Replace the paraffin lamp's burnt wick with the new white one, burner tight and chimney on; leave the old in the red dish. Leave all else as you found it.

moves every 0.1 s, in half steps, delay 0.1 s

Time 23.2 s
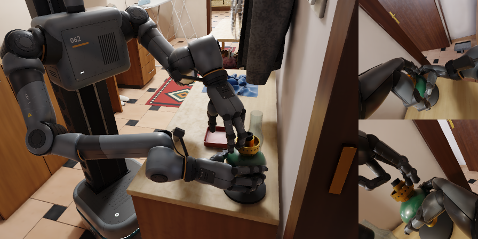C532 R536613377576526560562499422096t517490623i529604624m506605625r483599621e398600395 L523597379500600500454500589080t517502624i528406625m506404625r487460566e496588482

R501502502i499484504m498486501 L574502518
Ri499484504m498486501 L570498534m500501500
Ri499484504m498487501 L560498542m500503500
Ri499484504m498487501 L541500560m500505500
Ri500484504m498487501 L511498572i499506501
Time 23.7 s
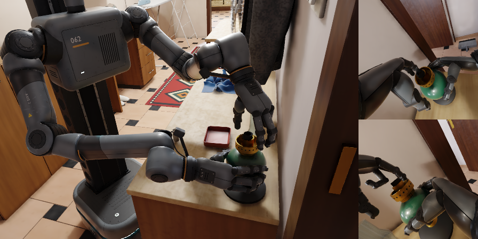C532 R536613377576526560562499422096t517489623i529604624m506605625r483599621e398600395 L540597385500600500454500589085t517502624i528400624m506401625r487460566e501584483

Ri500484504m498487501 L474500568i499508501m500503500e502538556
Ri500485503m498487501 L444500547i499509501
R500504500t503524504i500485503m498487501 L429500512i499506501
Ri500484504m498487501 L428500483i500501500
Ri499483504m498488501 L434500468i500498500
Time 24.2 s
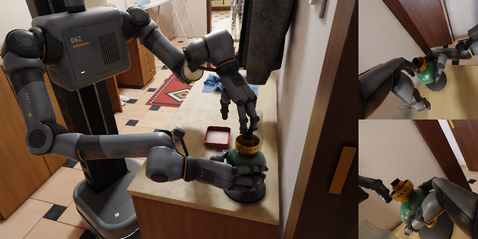C532 R536613377576526560562499422096t517489622i529605624m506604625r483599621e398600395 L530597396500600499453501588078t517502624i527411625m506405625r487460566e500593494

Ri500484504m498488501 L442500459i500496500
Ri500485504m498488501 L461504439i500497500m500494500
Ri500484504m498487501 L490504425i500498500m500491500
Rt503524504i500485504m498487501 L529506433m500488500
Ri500485503m498487500 L561506454m500488500
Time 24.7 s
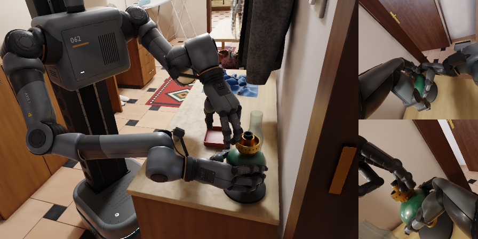C532 R536613377576526560562499422096t517490623i529604624m506605625r483599621e398600395 L520597382500600500454500589079t517502624i528406625m506407624r487460566e497590485

Ri500485503m498488500 L571502488
R500502500i500484504m498488501 L568500510
Ri500484504m498489501 L549500502m500502501
Ri500485504m498488501 L529502482m500504501
Ri500486503m498488500 L512502480m500505500
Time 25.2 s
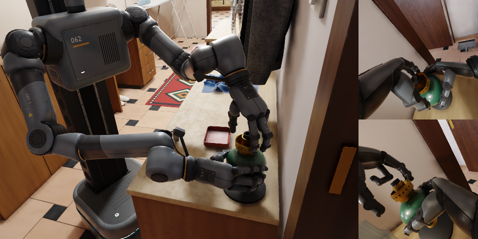C532 R536613377576526560562499422096t517489622i529603624m506604625r483599621e398600395 L535597379500600500453500588083t517502624i528405625m506400625r487460566e500583480

Ri500486503m498488500
Ri500485504m498488501
Ri500484504m498489501
Ri500485504m498488501 L500500500
Ri500486503m498488500
Ri500486503m498488500 L499500498
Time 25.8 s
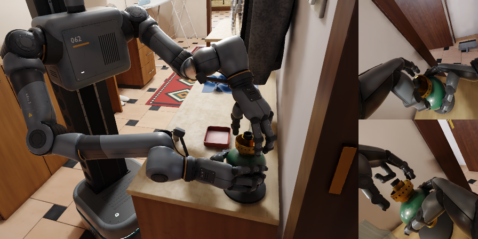C532 R536613377576526560562499422096t517489622i529604624m506604625r483599621e398600395 L536597377500600500453500588080t517502624i528405625m506405624r487460566e500581479

Ri500485504m498488501
R500504500i500484504m498489501 L498500497
Ri500485504m498488501
Ri500486503m498488500
Ri500486503m498488500
Ri500486503m498488500 Lt500495500i500504500m500506500
Ri500487503m498487501 Lt500489500i499510500m500511500
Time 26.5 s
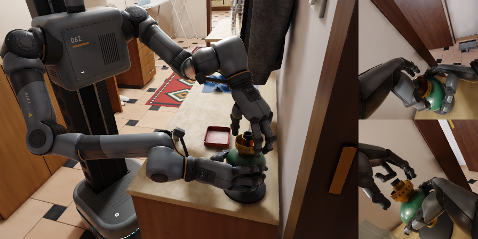C532 R536613377576526560562499422096t517490623i529603625m506604625r483599621e398600395 L536597376500600500453500588080t517502624i528405625m506405624r487460566e500581478

Rt503525504i500487503m498487501 Lt500489500i499510500m500512500
Ri500486503m498487501 Lt500489500i499510500m500512500
Ri500486503m498487501 Lt500490500i499510500m500512500
Ri500486503m498487501 Lt500502500i499511500m500507500
Ri500486503m498487501 Lt500492500i500501500m500504499r500500499
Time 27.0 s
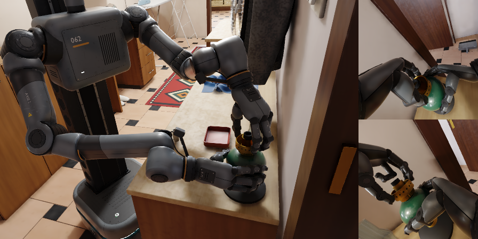C532 R536613377576526560562499422096t517490623i529603624m506605625r483599621e398600395 L536597376500600500453500588054t517491624i526421625m506420625r487460566e500581478

Ri500486503m498487501 Lt501479498i500504499m500507498r500500497
Ri500486503m498487501 Lt502469495i500508498m500511497
Ri500486503m498487501 Lt502472495i499510498r500500497
Ri500486504m498486501 Lt502471494i499514498m500516496r500500497
Ri500486504m498486501 Lm500517496r500500497
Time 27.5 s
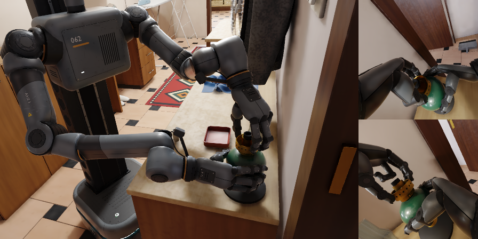C532 R536613378576526560562498422096t517490623i529603624m506605625r483599621e398600395 L536597376500600500453500588052t517488624i527420625m506420625r487460563e500581478

Ri500485504m498486501 L502500499500492500500r500500497
Ri500485504m498487501 L500500500500476500500i499513498r500500497
Ri500485504m498487501 L500502500500462500500
Ri500485503m498487501 L499500498500452500500e498494492
Ri500485503m498487501 L499500498500450500500m500516496r500499499e504486491
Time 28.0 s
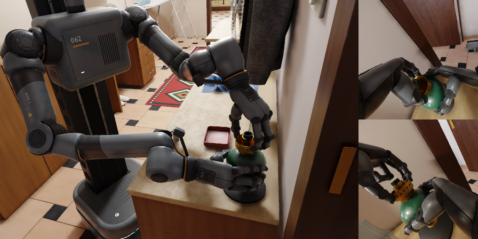C532 R536613377576526560562498422096t517490623i529604624m506604625r483599621e398600395 L536597376500600500440500580051t517488624i526421625m506420625r487460558e498581477

Ri500486503m498487501 L500500500500456500500e507482492
Ri501487503m498487501 L500498500500470500500e506482494
Ri501487503m498487501 L500496500500486500500r500499499
Ri501486503m498487501 L500494500
Ri501486503m498487501
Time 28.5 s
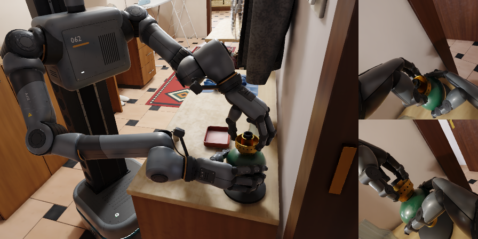C532 R536613377576526560562498422096t517490623i529603624m506605625r483599621e398600395 L536597376500600500417500556051t516488623i526421625m506420625r487459557e500578476

Ri501486503m498487501
Ri501486503m498487501
Ri501486503m498487501
Ri501486503m498487501
Ri501486503m497487501
Ri501486503m497487501
Rt502524504i501486503m497487501
Ri501486503m497487501
Ri501486503m497487501
Ri501486503m497487501
Ri501486503m497487501 L500498500
Ri501487503m497487501 L500482500
Ri501487503m497487501 L500460500
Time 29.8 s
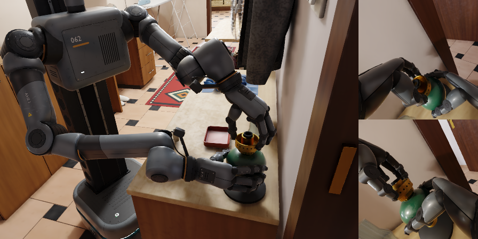C532 R536613377576526560562499422096t517490623i529603624m506605625r483599621e398600395 L536597376500600500417500556051t516488623i526421625m506420625r487458557e500577475

Ri501487503m497487501 L503438501
Ri501486503m497487501 L499426503
Ri501486503m497487501 L485440513
Ri501486503m497487501 L467468530500504500500
Ri501486503m497487501 L444504552501508502500e506546540
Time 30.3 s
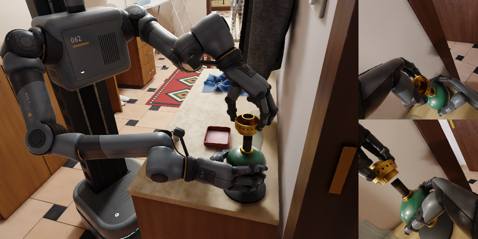C532 R536613377576526560562499422096t517490623i529603624m506605625r483599621e398600395 L534582378500600500417501556051t516488623i526421625m506420625r487458557e501572473

Ri501486503m497487501 L425532567501512502500e502568556
R500502500i501487503m497487501 L418554571502514499500e492578567
Ri501487503m497487501 L420566570502516499500e485578571
Ri501486503m497486501 L423580566503516501500t504471494r500499500e480574575
Rt503524504i501486504m497486501 L428588564503516501500
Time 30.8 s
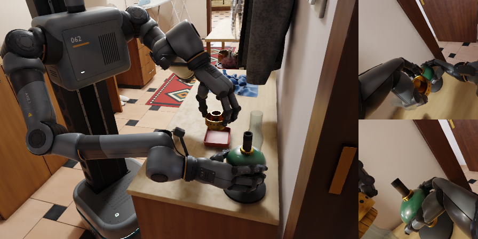C532 R536613378576526560562499422096t517490623i529603624m506605625r483599621e398600395 L516590394501600499424501565051t516488623i526421625m506420625r487458557e500589488

Ri501486504m497486501 L436598557501516502500
Ri501486504m497486501 L444608547501516502500
Ri501485504m497486501 L461610533501514502500
Ri501486503m497487500 L475606521501510502500
Ri501486503m497487501 L488586511t501471495
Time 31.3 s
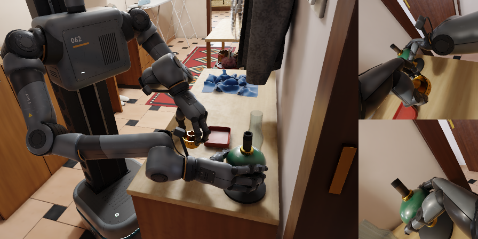C532 R536613377576526560562499422096t517490623i529604624m506605625r483599621e398600395 L500619408500600499435501576051t518488623i526421625m506420625r486457557e491606512

Ri501485504m497487501 L495560503e494506522
R501504502i501485504m497488501 L500536500e500500512
Ri501486503m497488500 L503520501
Ri501487503m497487500 L500510500
Ri501486503m497487500 L500504500
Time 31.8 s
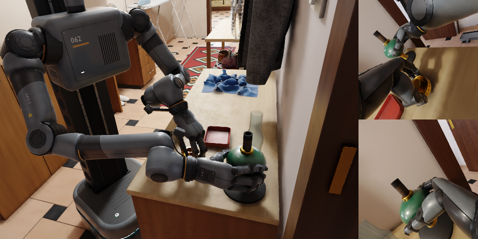C532 R536613377576526560562499422096t517490623i529604624m506604625r483599621e398600395 L498631409500600500436500577051t517489624i526421625m506420625r486457557e490607516

Ri501485504m497488501
Ri501485504m497488501
Ri501486504m497488501 Lt502478497i499509499m500512497
Ri501487503m497487501 Lt501492500i500503500m500504500
Ri501486503m497487501 L500502500t500501500i500499500m500499500
Ri501486504m497487501 Lt500501500i500499500m500499500
Ri501485504m497488501 L500500500t500501500i500498500m500498500
Rt504525504i501486503m497488500 L500492500t500502500i500498500m500498500
Ri501487503m497487500 L500482500t500505500i501495500m500495500r500501501
Ri501486503m497487500 L500462500t500506500i501492500m500492500r500501505
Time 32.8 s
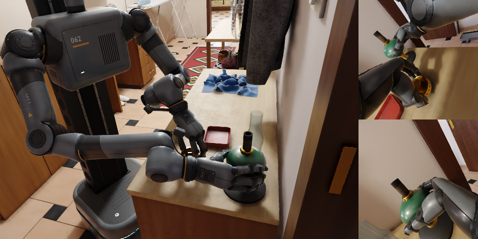C532 R536613377576526560562498422096t517490623i529604624m506604625r483599621e398600395 L498630409500600500436500576058t516492624i527418625m506417625r486457557e490607515

Ri501485504m497488501 L502442499m500494500r500502506
Ri501486504m497488501 L509420492500496500500t500501500r500502506
Ri501486503m497488500 L519402485500492500500r500501505
R500504500i501487503m497487500 L529394474501490502500
Ri501486503m497488500 L540396466503488501500r500500502
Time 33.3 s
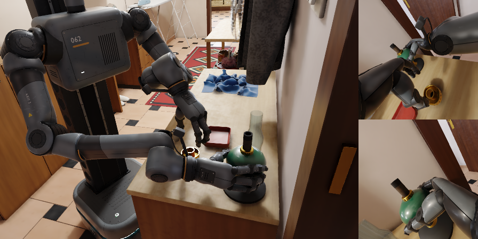C532 R536613377576526560562498422096t517490623i529604624m506604625r483599621e398600395 L501610407500600499433501574070t516496624i527410625m506410625r487460565e493604508

Ri501485504m497488501 L551404455502486499500
Ri501485504m497488501 L557412450500486500500e529438429
Ri501486503m497488501 L564418446500486500500
Rt503525504i501487503m497488501 L569424443499486498500
Ri501486503m497488500 L571434439497486499500
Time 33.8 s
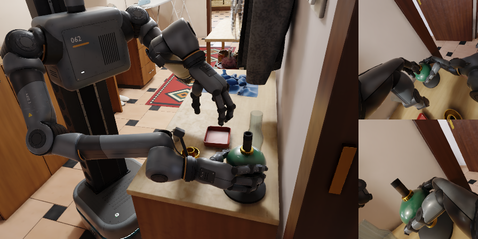C532 R536613377576526560562498422096t517490623i529604624m506604625r483599621e398600395 L516586394499600501424499565069t516496624i527410625m506410625r487460566e500589488

Ri501486504m497488501 L575442437497486499500
Ri501486504m497488501 L571460439499488498500
Ri502487503m497488500 L565480448499492498500m500501500
Ri502487503m497487500 L546504463
Ri502486503m497488500 L526522481497498499500
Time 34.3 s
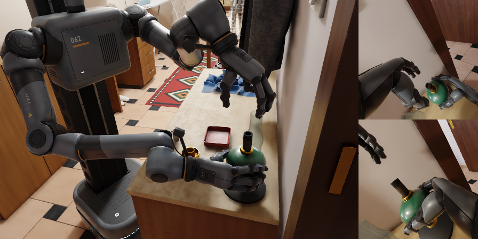C532 R536613377576526560562498422096t517490623i529604624m506604625r483599621e398600395 L534575379499600501418499557069t516496624i527410625m506410625r487460566e502570473

Ri502486504m497488501 L512522493
Ri502486504m497488501
Ri502487503m497488501
Ri502487503m496487501
Ri502486503m496488500
Ri502486504m496488501
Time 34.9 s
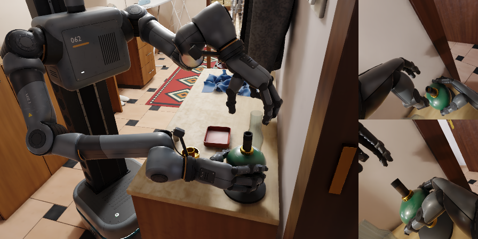C532 R536613377576526560562498422096t517490623i529604624m506604625r483599621e398600395 L536578377500600500417500556069t516496624i527410625m506411625r487460566e501569472

Ri502486504m496488501 L501514497t500495500i500505500m500505500
Ri502487503m496488500 L500536496
Rt503525504i502487503m496487500 L501554497t500495500i500505500m500505500
Ri502486503m496488500 L502560499t500496500i500505500m500505500
Ri502486504m496488501 L500552500t500496500i500505500m500505500
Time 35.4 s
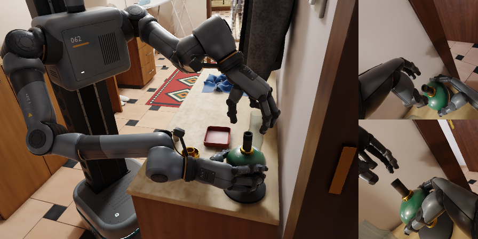C532 R536613377576526560562498422096t517489623i529604624m506604625r483599621e398600395 L536586377500600500417500556059t516491624i527416625m506416625r487460566e501572473

Ri502486504m496488501 L500536500t500496500i500505500m500505500
Ri502487503m496488501 L500522500t500496500i500505500m500506500
Ri502487503m496487501 Lt500496500i500505500m500506500
Ri502486503m496488500 Lt500496500i500505500m500506500
Ri502486503m496488500 Lt500496500i500505500m500506500
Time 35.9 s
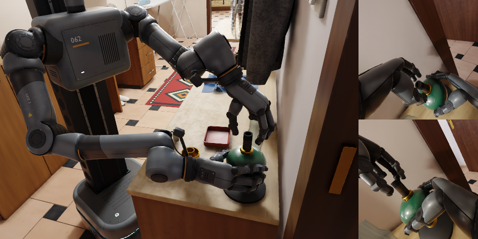C532 R536613377576526560562498422096t517490623i529604624m506604625r483599621e398600395 L536593377500600500417500556044t517485624i526424625m506425625r487460566e500577475

Ri502486503m496488500 Lt500496500i500505500m500506500
Ri502486504m496488501 Lt500496500i500505500m500506500
Ri502486504m496488501 Lt500495500i500505500m500506500
Ri502487503m496488501 Lt500495500i499505500m500506500
Ri502487503m496487501 Lt500495500i499505500m500506500
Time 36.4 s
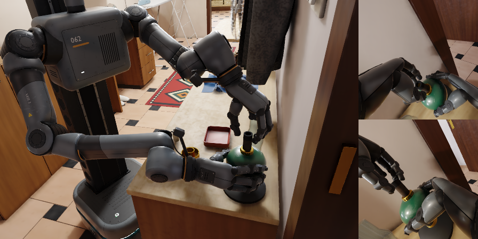C532 R536613377576526560562498422096t517490623i529604624m506604625r483599621e398600395 L536593377500600500417500556029t517479624i525432625m506435625r487460566e500577475

Ri502486503m496488500 Lt500495500i499505500m500506500
Ri502486503m496488500 Lt500495500i499506500m500506500
Ri502486503m496488500 Lt500495500i499506500m500501499
Ri502486504m496488501 Lt500495500i500501500
Ri502486504m496488501 Lt500499500i500502499m500503499
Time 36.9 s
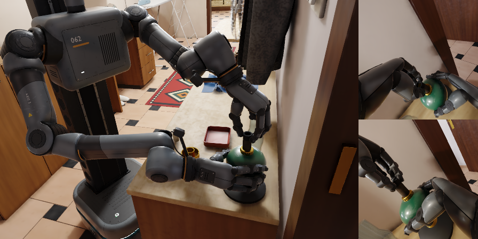C532 R536613377576526560562498422096t517490623i529604624m506604625r483599621e398600395 L536593377500600500417500556016t517472624i525438625m506440625r487460566e500576475

Rt503526504i502487503m496488501 Lt501494498i500505498m500506498
Ri502487503m496487501 Lt501489497i499508498m500509497r500500497
Ri502486503m496488500 Lt502487496i499509497
Ri502486503m496488500 Lt501486496i499509497m500508497r500500497
Ri502486503m496488500 Lr500500497
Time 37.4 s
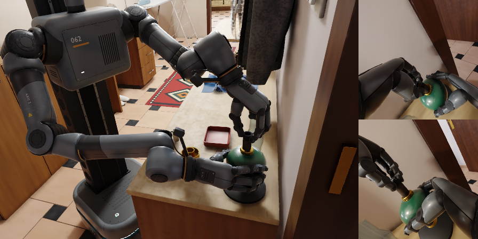C532 R536613377576526560562498422096t517490623i529604624m506604625r483599621e398600395 L536593377500600500417500556013t517470623i525439625m506442625r487460564e500576475

Ri502486504m496488501 L500490500r500500497
Ri502486504m496488501 L500474500t502487496r500500497
Ri502487503m496488501 L499452498
Ri502487503m496487501 L500436500t502488497m500507497r500499497e510466490
Ri502486503m496488500 L495438516t501490498i499507498m500506498e515478503
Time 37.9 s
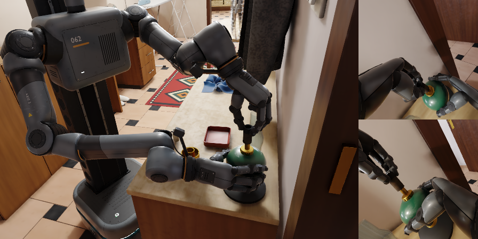C532 R536613377576526560562498422096t517490623i529604624m506604625r483599621e398600395 L536586377500600500417500556013t517471623i525439625m506442625r487460560e500574474

Ri502486503m496488500 L492456543500502500500t501491498m500505498
Ri502486503m496488500 L488484576500506500500t501489497r500499499
R501504502i502486504m496488501 L484508603502510499500t501487497
Ri502486504m496488501 L480528619503514501500t501486496i499508498m500506497r500499499
Ri502487503m496488501 L478542620501516502500r500499499
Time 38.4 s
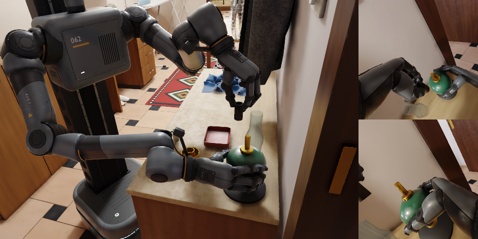C532 R536613377576526560562498422096t517490623i529603624m506604625r483599621e398600395 L532580394501600499421501561013t517471623i525439625m506443625r487458557e505579483

Ri502487503m496487501 L479554617503516501500
Ri502486503m496487500 L480564615503516501500t502486496i499508497
Ri502486503m496488500 L481572605503516501500e475556619
Ri502486503m496488500 L482584599503516501500
Ri502486504m496488501 L485594587503514501500
